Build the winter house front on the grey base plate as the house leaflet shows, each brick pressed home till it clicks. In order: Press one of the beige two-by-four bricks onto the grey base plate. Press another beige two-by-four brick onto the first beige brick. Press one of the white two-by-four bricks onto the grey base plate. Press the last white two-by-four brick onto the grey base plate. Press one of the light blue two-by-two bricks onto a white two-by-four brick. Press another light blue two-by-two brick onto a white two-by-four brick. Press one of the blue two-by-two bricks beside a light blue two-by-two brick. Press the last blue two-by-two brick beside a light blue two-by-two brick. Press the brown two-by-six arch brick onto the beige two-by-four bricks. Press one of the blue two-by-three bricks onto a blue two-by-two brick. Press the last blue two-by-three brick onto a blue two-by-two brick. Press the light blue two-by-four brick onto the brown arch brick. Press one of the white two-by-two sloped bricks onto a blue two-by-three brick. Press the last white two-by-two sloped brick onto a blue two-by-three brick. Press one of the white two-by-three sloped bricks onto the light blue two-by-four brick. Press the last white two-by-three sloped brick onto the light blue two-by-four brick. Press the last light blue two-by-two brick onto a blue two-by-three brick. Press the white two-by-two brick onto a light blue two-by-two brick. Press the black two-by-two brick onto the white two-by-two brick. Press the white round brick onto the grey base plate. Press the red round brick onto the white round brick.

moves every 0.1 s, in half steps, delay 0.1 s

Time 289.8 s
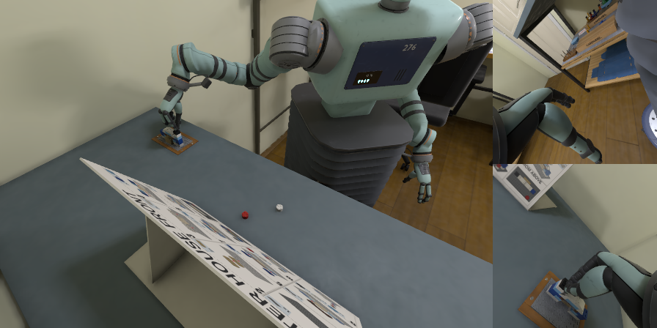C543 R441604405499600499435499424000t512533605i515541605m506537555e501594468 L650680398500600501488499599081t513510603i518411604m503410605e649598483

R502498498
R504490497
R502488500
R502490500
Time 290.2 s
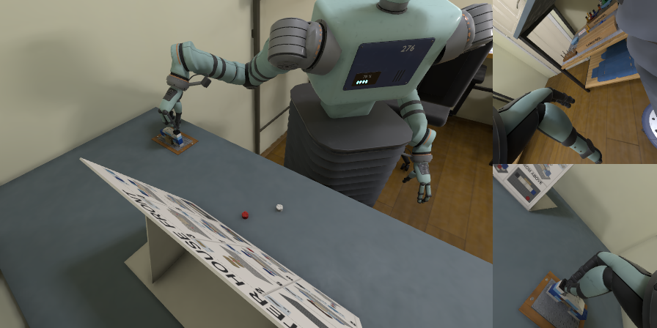C543 R441604405500600500435500424000t512534605i515542605m506537555e501593469 L650680398500600501488499599081t513510603i518411604m503410605e649598484

R502494500t501502499i500499500m500500501
Rt500493500i498509501m500500505
Rt500487500i498515500m500499506
Rt500487500i498515500m500500506
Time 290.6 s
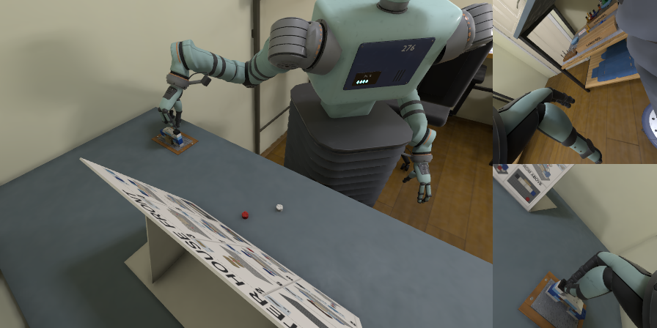C543 R441603405500600500435500424000t513531605i514546606m506537558e500592469 L650680398500600501488499599081t513510603i518411604m503410605e649598484

Rm500499503
Ri500505500m500500502
hold
hold
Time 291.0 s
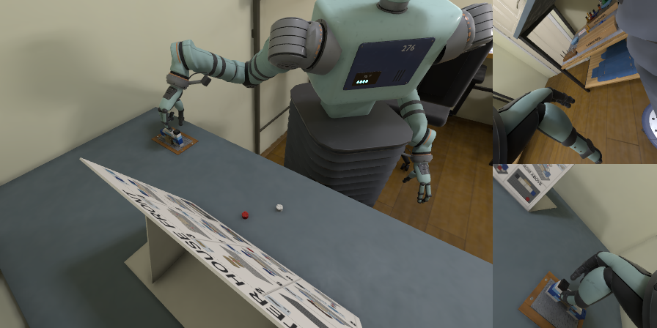C543 R441603405500600500435500424014t513520605i513558606m506536563e500592469 L650680398500600501488499599081t513510603i518411604m503410605e649598484

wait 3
Rt500499500i500502500
Rt500493501i501509501m499501509
Rt500482501i503519501m498510527
Rt500474499i505523500m499537540
Rt500476498i505520499m500549533
